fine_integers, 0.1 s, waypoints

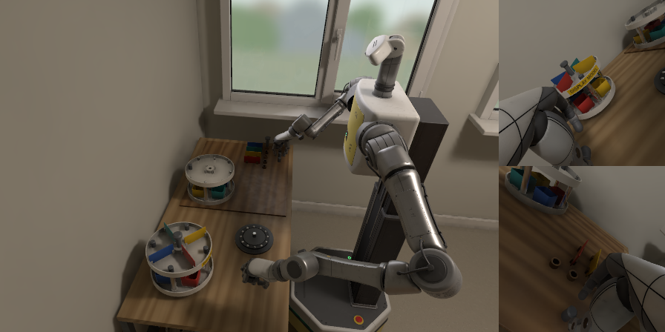R 389 -433 60, 0 1 -100, 100 0 0, 17, tips 15 27 134, 16 74 136, 6 47 80, -11 44 71. L 440 476 150, 20 -5 -98, -94 27 -21, 12, tips 16 -31 122, 18 -72 124, 7 -47 80, -11 -43 71. Base. Camera 394 1145 1129, 9 -80 -59, -99 -12 2
38912,-43339,5987,-22158,-22181,-41,1691,1473,2735,13430,1635,7424,13573,636,4667,7974,-1100,4356,7099,43970,47557,14970,-18085,23934,-2489,1238,1647,-3087,12181,1781,-7178,12384,656,-4712,7996,-1072,-4340,7118,0,0,0

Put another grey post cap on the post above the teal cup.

38908,-43326,4418,-22135,-22331,-82,1051,1573,3235,13430,1635,6824,13573,626,4662,7963,-1103,4353,7082,43930,47629,14959,-18040,24000,-2516,1271,1618,-3011,12184,1720,-7061,12384,640,-4769,7961,-1075,-4343,7011,-24,-15,0
